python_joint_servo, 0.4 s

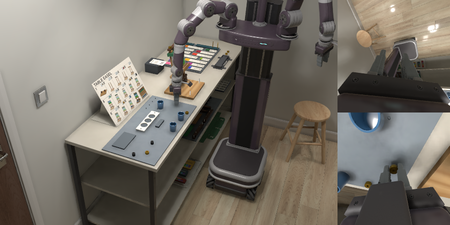R joints 39 78 37 59 0 5 24, 331 -405 844, 0 0 -100, -88 -47 0, 21. L joints 47 6 27 123 -27 33 -142, 192 410 1224, -25 9 -96, 84 -47 -27, 40. Torso joints 978. Base. Camera 2212 347 2112, -76 -33 -56, -40 92 0
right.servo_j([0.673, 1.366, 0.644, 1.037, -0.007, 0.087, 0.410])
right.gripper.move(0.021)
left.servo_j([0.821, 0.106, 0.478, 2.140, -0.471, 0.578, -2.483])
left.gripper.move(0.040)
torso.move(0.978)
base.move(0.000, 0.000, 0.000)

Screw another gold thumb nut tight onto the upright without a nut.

right.servo_j([0.671, 1.269, 0.672, 1.113, -0.008, 0.084, 0.414])
right.gripper.move(0.000)
